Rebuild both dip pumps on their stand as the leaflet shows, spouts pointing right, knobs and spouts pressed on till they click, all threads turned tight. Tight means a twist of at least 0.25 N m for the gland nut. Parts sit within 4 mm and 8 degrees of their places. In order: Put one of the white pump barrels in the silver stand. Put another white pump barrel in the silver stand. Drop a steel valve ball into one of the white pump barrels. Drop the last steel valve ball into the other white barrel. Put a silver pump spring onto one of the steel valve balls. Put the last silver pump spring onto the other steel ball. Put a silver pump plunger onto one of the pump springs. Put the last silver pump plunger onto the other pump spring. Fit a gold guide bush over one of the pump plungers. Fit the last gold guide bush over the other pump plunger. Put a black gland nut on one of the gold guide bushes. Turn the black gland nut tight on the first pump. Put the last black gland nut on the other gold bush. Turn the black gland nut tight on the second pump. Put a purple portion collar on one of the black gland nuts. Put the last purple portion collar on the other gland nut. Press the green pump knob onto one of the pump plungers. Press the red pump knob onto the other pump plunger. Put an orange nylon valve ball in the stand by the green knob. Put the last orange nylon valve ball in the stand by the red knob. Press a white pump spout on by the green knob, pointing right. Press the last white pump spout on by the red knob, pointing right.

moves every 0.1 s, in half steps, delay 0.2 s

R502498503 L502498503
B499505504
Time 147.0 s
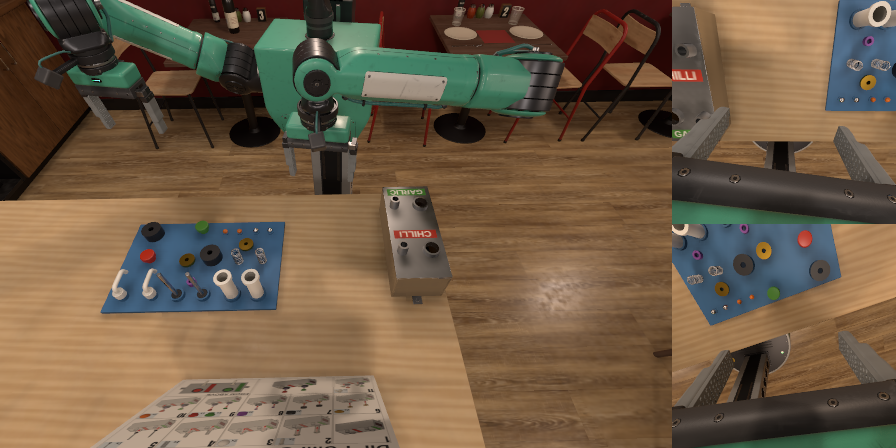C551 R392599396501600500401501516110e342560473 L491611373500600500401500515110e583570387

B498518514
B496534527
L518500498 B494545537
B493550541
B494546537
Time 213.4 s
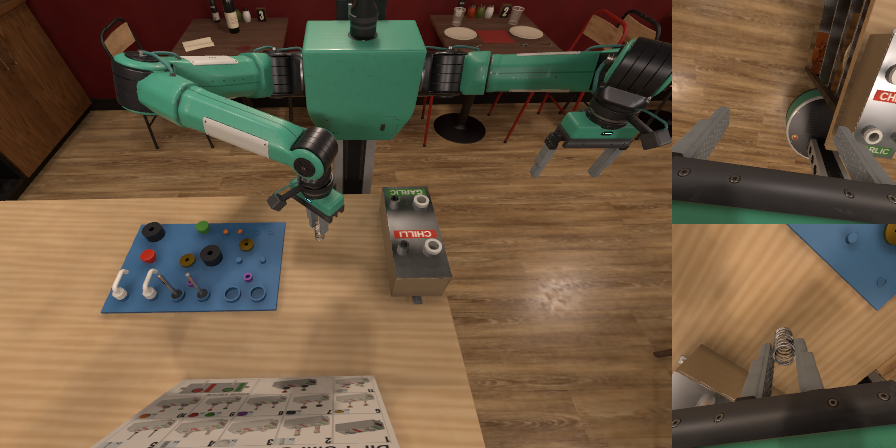C551 R494643362499600500425499566022e411575400 L616611373500600500400500501110e669591442

R611484497e601494465
R612486498e604496470
R611488497e606500474
R611492497e608504480
R611494497e611508485
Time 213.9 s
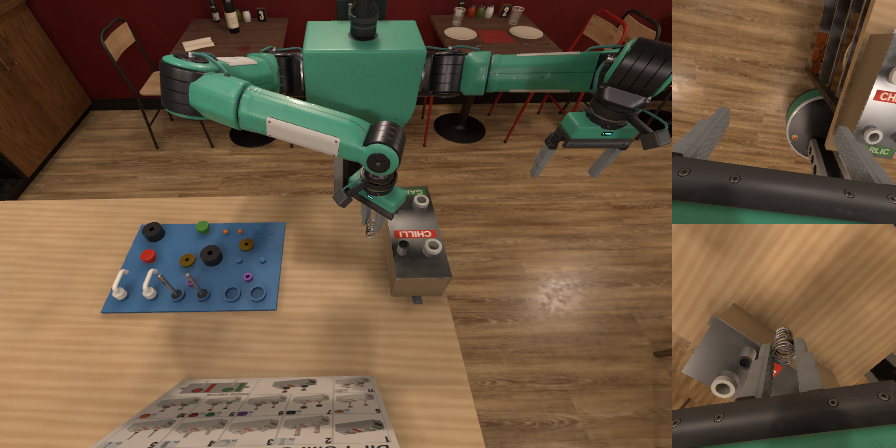C551 R524639361499600500425499566022e437572392 L617611373500600500400500501110e669591441

R607500497e607512490
R598502498
R582508498
R563512498
R539516499
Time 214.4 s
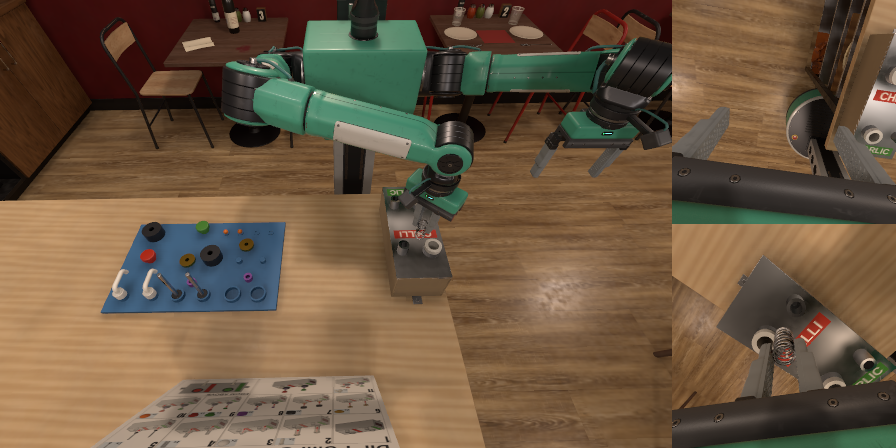C551 R551640359499600500425499566022e464575389 L617611373500600500400500501110e669591441

R522518501
R508510502
hold
R497498502
hold
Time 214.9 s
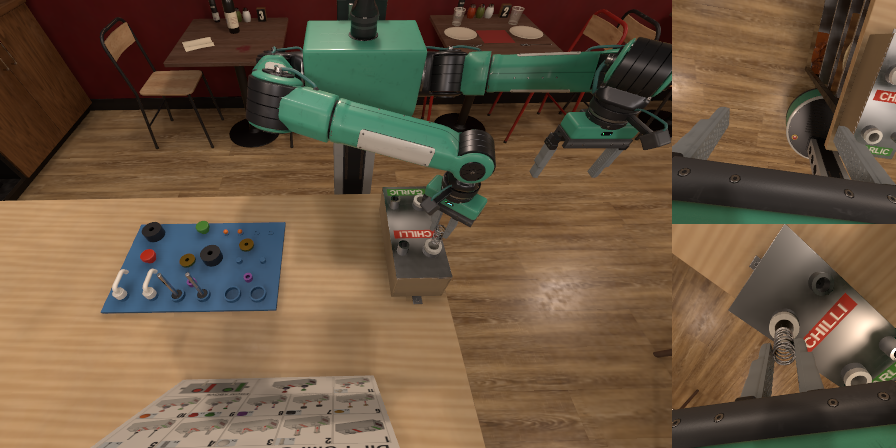C551 R557643359500600500425500566022e470578389 L616611373500600500400500501110e669591441

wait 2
R497498502
hold
R497498502
R497498502
hold
R497498502
R497504502
R497518502
R497526502
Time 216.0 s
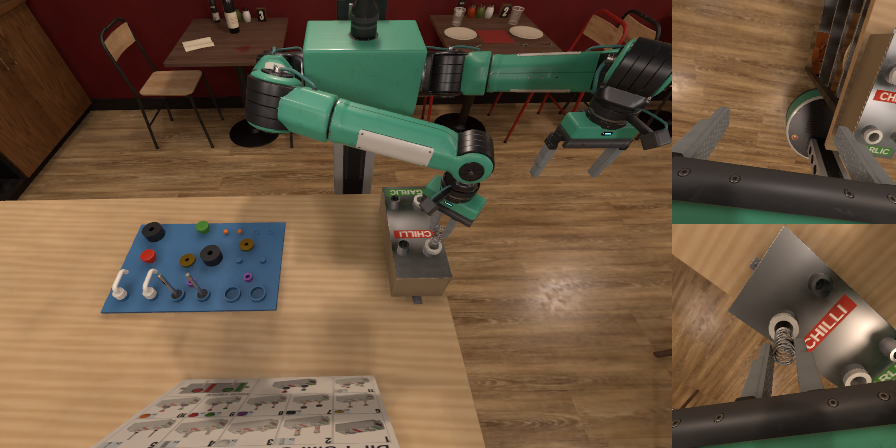C551 R557644359500600500425500566022e469578389 L617611373500600500400500501110e669591441

R497524502
R498516501
hold
hold
hold
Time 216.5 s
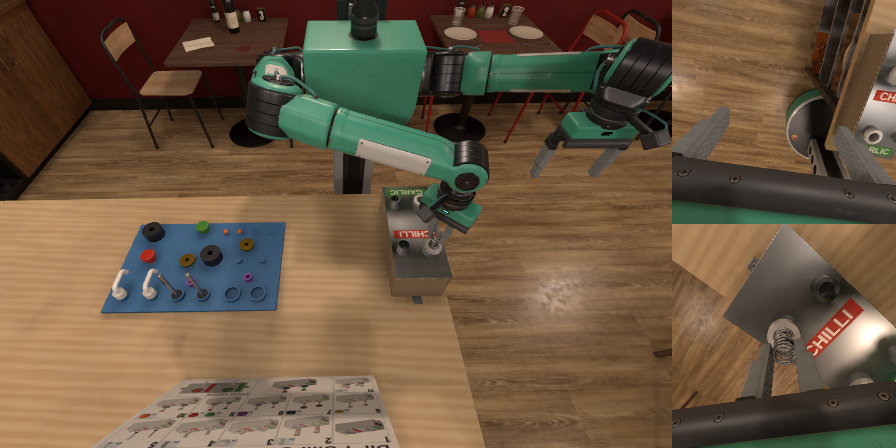C551 R557649358500600500425500566022e470581388 L617611372500600500400500501110e669591441

hold
R497512502
R497526502
R497534502
R499532503
R499520503
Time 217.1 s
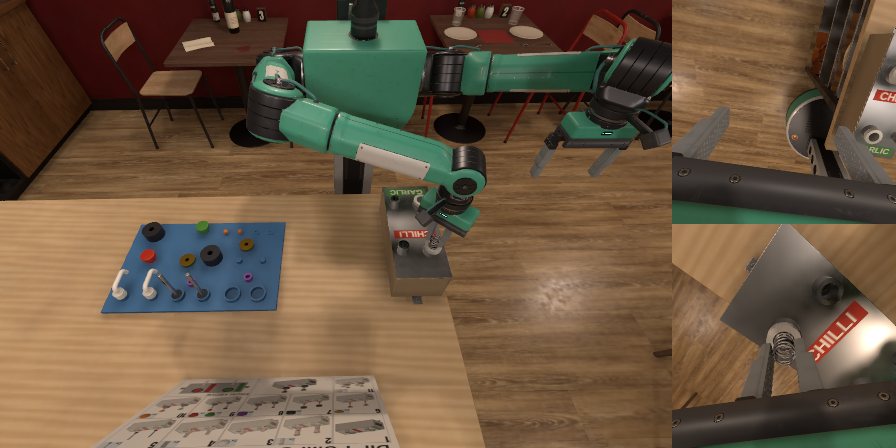C551 R557654358500600500425500566022e470583387 L617611373500600500400500501110e669591441

hold
hold
hold
R497498502500500500514
hold
hold
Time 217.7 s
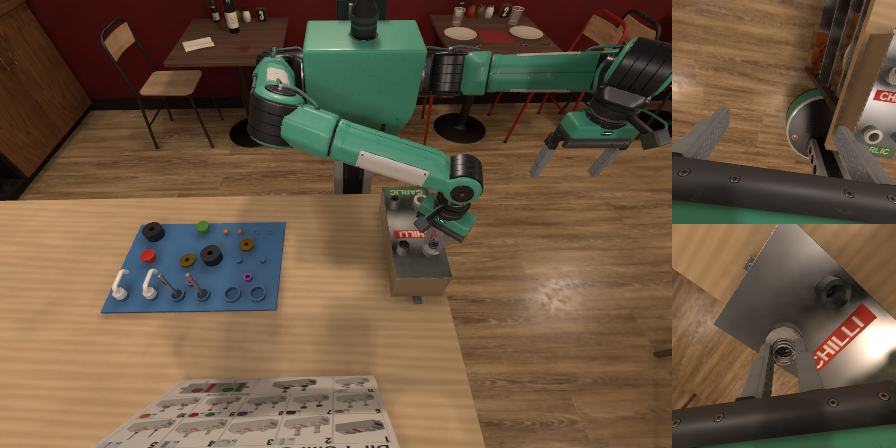C551 R557656359500600500425500566023e470584387 L616611373500600500400500501110e669591441

hold
R497488502
R495472503
R474460500
R440458495e448470504
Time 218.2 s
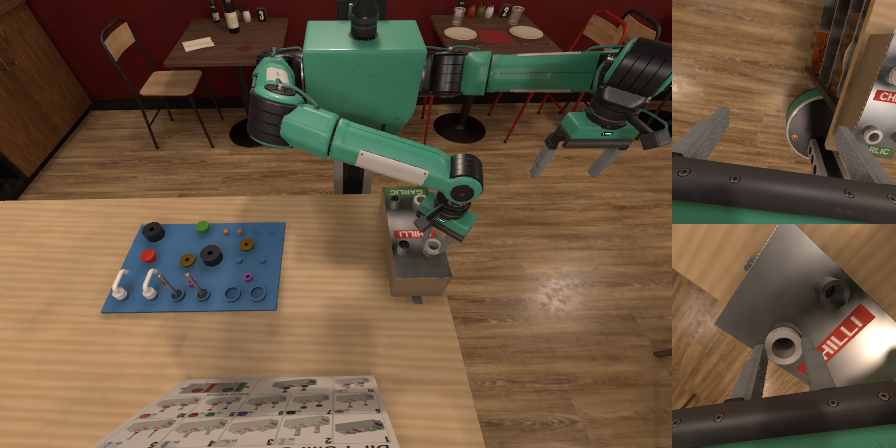C551 R556654359500600500425500566036e469583387 L617611372500600500400500501110e669591441

R409464491
R394472489
R388478487500500500490
R388482487
R388486487
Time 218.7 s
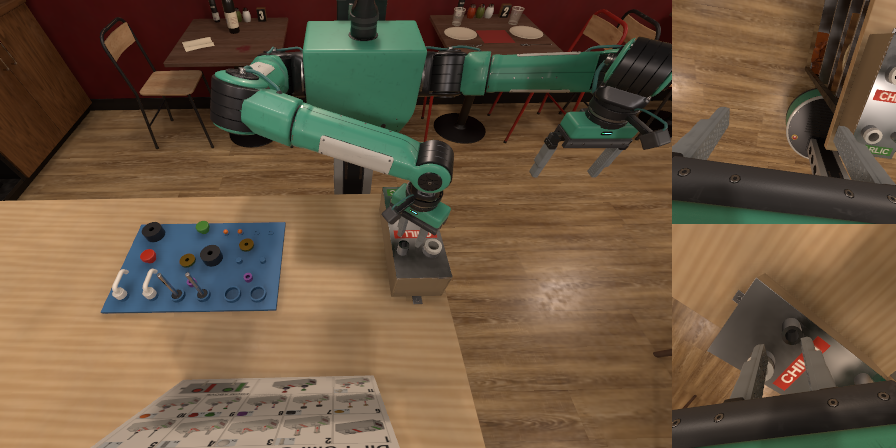C551 R534646356500600500425500566034e448577388 L616611373500600500400500501110e669591441

R387488488e408494520
R387490488
R387490488
R387492488
R386494487e419506532
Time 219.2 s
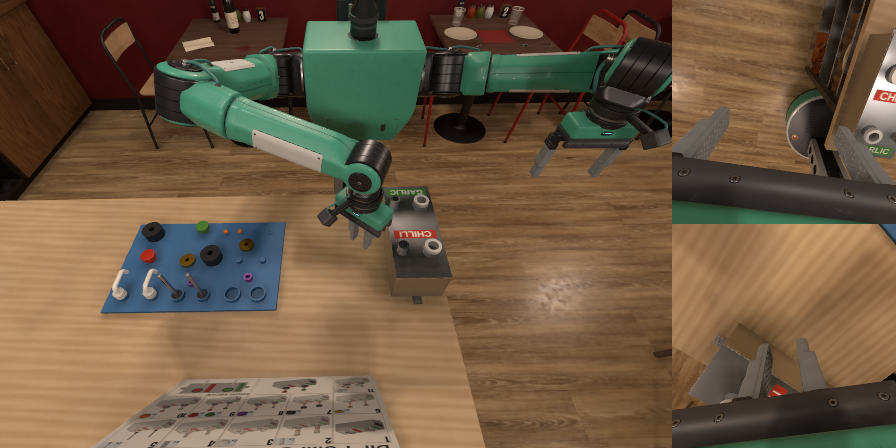C551 R505644353500600500425500566026e423576394 L616611373500600500400500501110e669591441

R387496488e422506534
R387494488e425510538
R387496488e427514538
R387498488e433516540
R386500487e436518540
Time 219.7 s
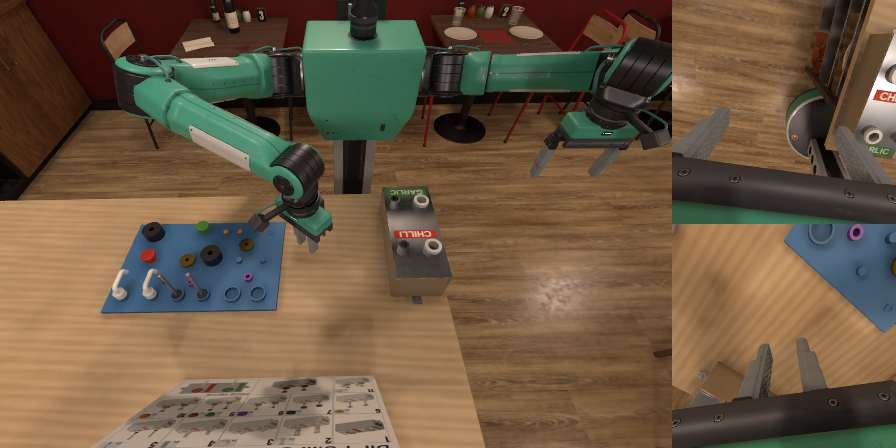C551 R476643349500600500424500566026e402578404 L616611373500600500400500501110e669591442

R386502487e441518542
R388502487e447516540
R387502488
R388504487
R388508487
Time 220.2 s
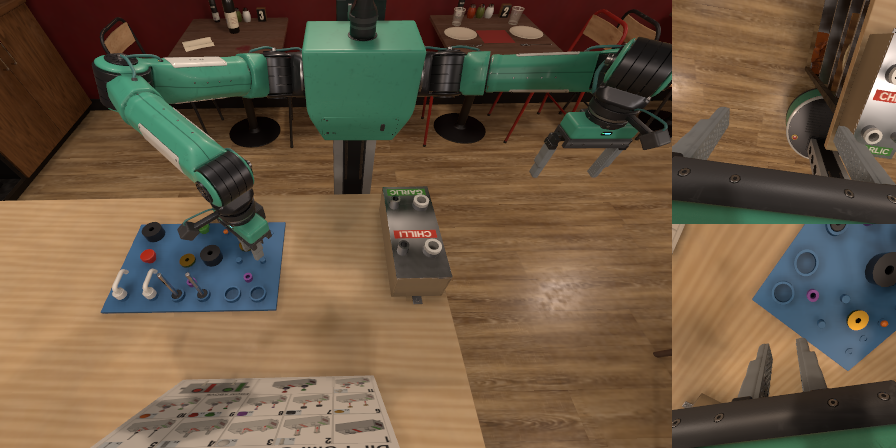C551 R447643346500600500424500566026e386583416 L616611373500600500400500501110e669591442

R391510488
R399512490e471516530
R412514491e479512523
R429516492e485514514
R447520495e489514509
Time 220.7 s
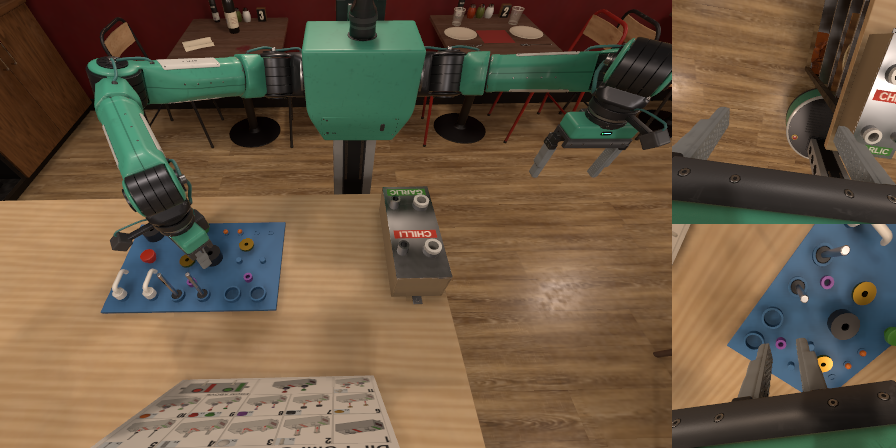C551 R420647342500600500425500566026e376588425 L616611373500600500400500501110e669591441

R468520499e495510503
R486514500
hold
R499500503
hold
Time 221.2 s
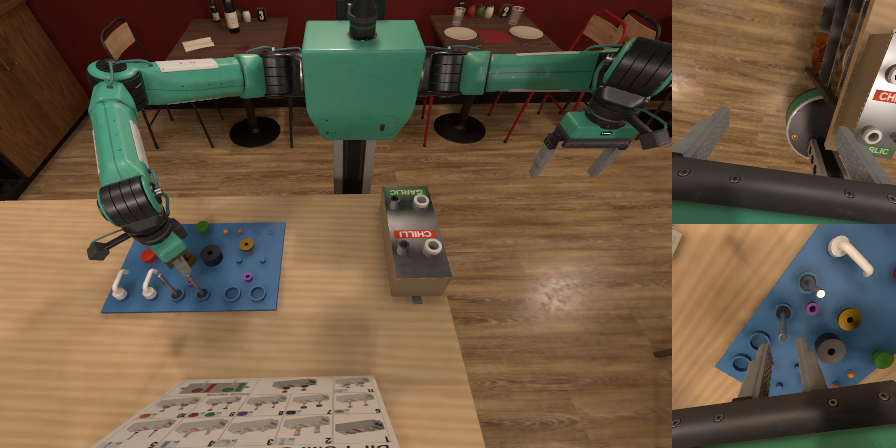C551 R412651341500600500425500566026e374590426 L616611373500600500400500501110e669591442

hold
R501498502
hold
R504498502
R504498502
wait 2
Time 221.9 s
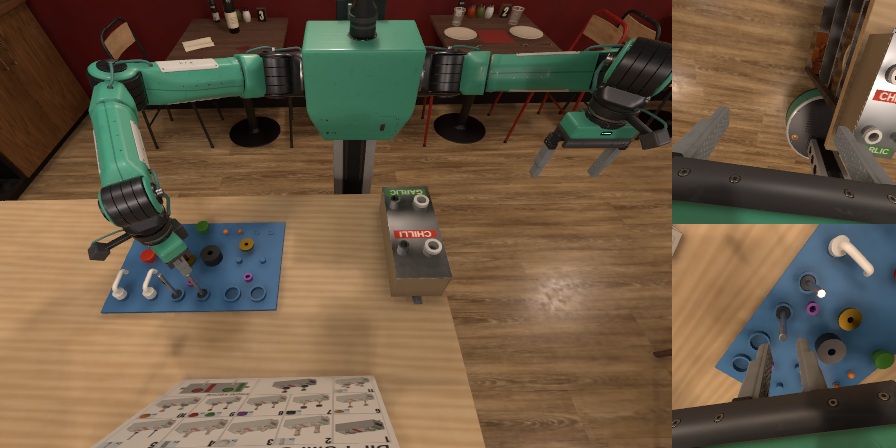C551 R412651341499600500425500566026e374590426 L616611373500600500400500501110e669591442

hold
R500520500499500498500
R499542498
R498556501
R498552501
R499536503
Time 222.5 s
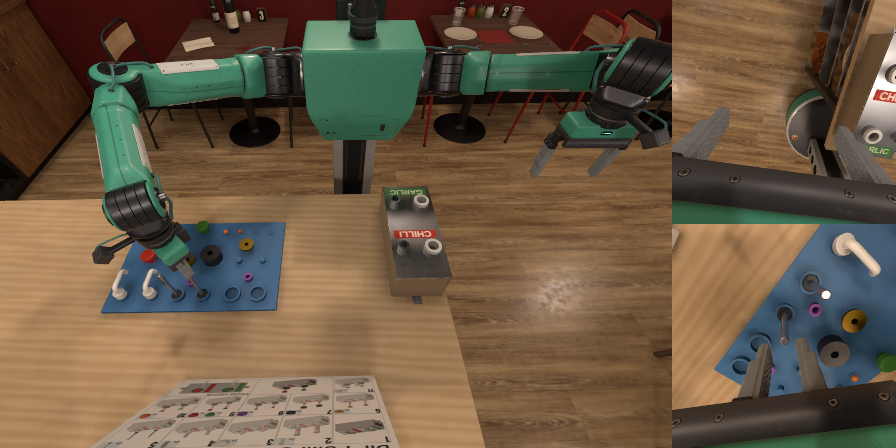C551 R412657341500600500425500566026e374593425 L616611373500600500400500501110e669591442

R501514502
R501502502
hold
R499498503500500500474
hold
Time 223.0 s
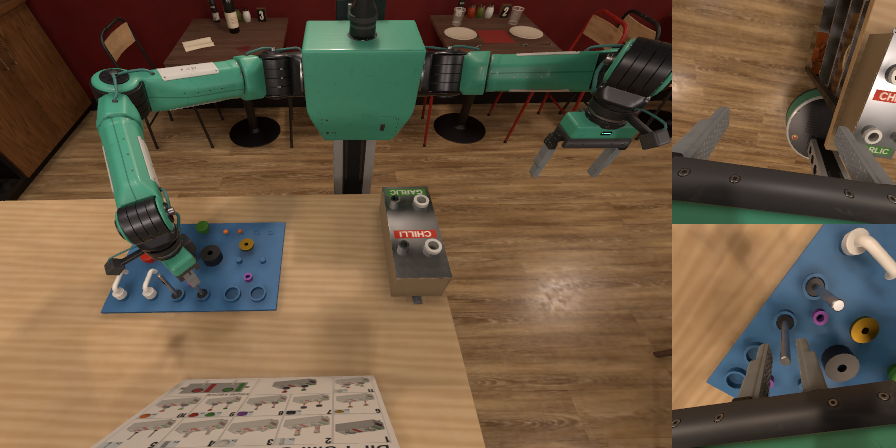C551 R412663341500600500425500566026e374595425 L616611373500600500400500501110e669591442

hold
hold
R501496502
R501480502
R502460503
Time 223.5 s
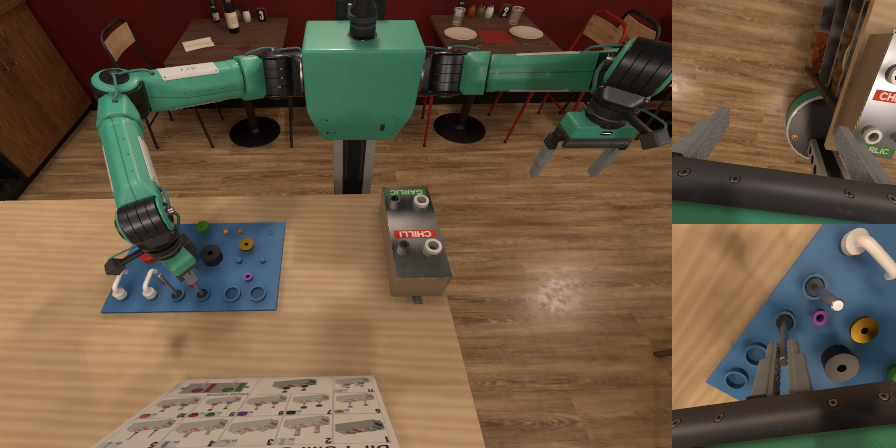C551 R412663341500600500425500566009e374595425 L616611373500600500400500501110e669591442

R514432508e506474501
R530416514e508464502
R558418525e515462493
R583436535e519466488
R598452540
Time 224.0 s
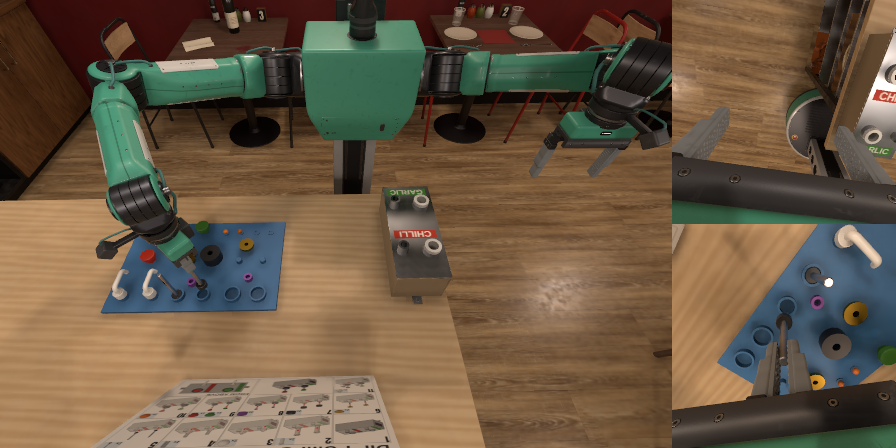C551 R419647344500600500425500566009e375588426 L616611373500600500400500501110e669591442

R602460542
R603466544
R606470545
R606474545e541468467
R606474545500500500500e547464466
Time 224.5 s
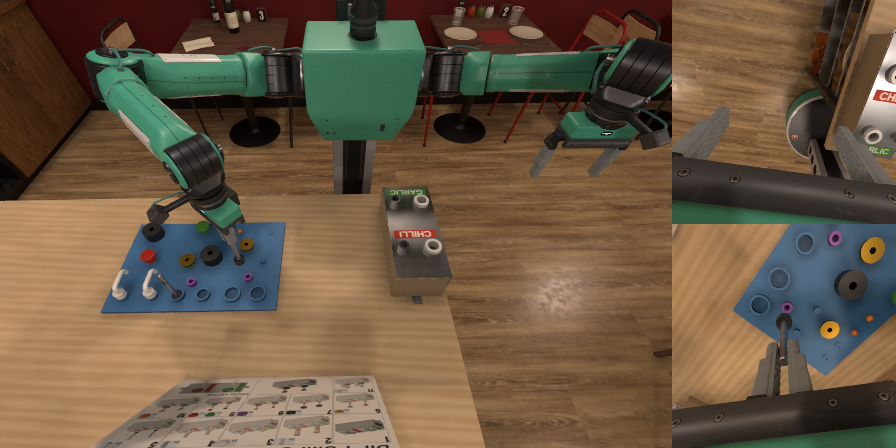C551 R445637354500600500425500566009e381581421 L616611373500600500400500501110e669591441

R606476545e551464465
R606478545
R606480545
R605482543
R606482545e571470463
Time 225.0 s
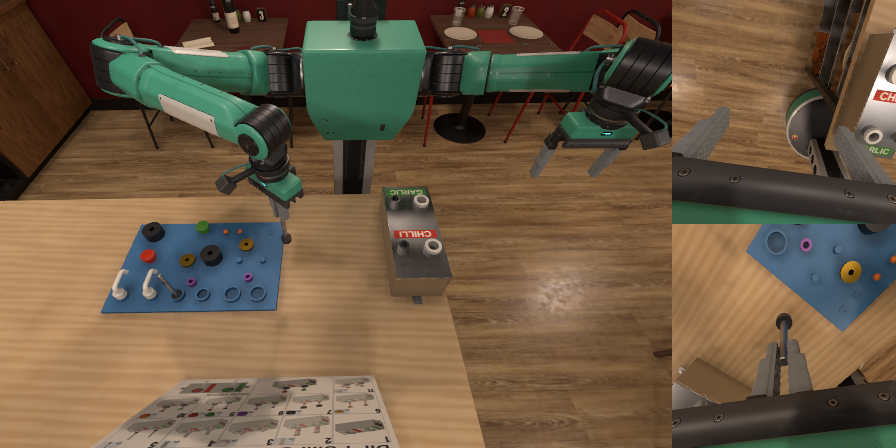C551 R473632364500600500425500566009e394572413 L616611373500600500400500501110e669591441

R606484545e576468464
R606486545e582470465
R608488544e586474467
R605488543e590478470
R606488545e595478474
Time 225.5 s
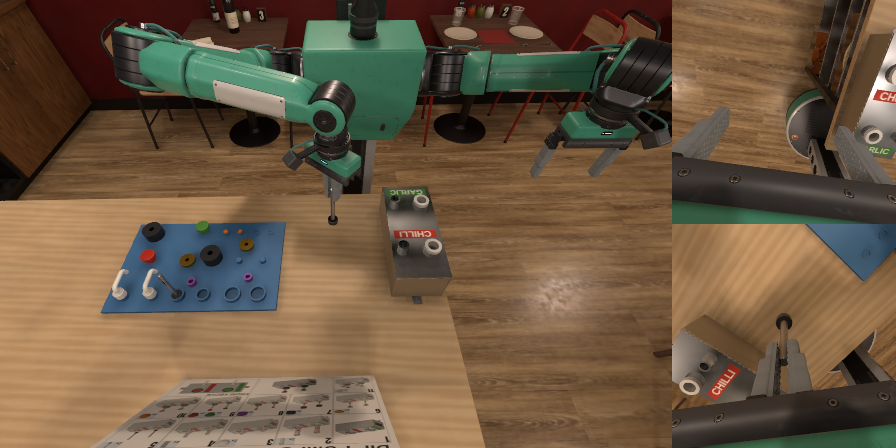C551 R502628375500600500425500566009e414564404 L617611373500600500400500501110e669591442

R606490545e597480477
R607492546e600484480
R606496545e601488484
R603498544e601492488
R600502543e602496493
